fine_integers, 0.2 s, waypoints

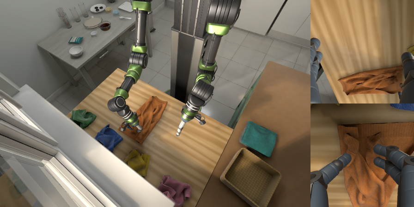R 600 24 904, 5 4 -100, 9 -100 -3, 36, tips 0 -27 146, 12 26 146, -12 26 146. L 460 306 1041, 3 8 -100, 96 -27 0, 126, tips 0 76 145, 12 -74 147, -12 -74 146. Base. Camera 820 407 1833, -40 -35 -85, -57 82 -7
60002,2408,90439,-31031,-1386,-751,3585,0,-2678,14573,1151,2625,14632,-1152,2608,14647,46016,30645,104124,-24616,-18705,-1095,12610,0,7553,14538,1151,-7422,14654,-1152,-7419,14642,0,0,0

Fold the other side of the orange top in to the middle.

60319,-728,91166,-31149,-589,-1343,3602,0,-2686,14569,1151,2637,14626,-1151,2641,14640,46002,30632,104137,-24609,-18699,-1111,12610,0,7546,14544,1151,-7411,14661,-1151,-7409,14650,4,4,1
